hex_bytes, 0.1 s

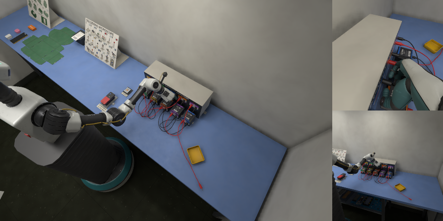R 14 1084 731, 17 87 46, 77 17 -61, 15, tips 16 26 107, 17 69 108, 6 43 69, -10 42 61, -22 41 54. Base. Camera 1207, -2 87 49, 100 3 0

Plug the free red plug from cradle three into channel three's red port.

7F37FF7B87EF7FE839D91800800800800800800800800800800807818800800800800800800
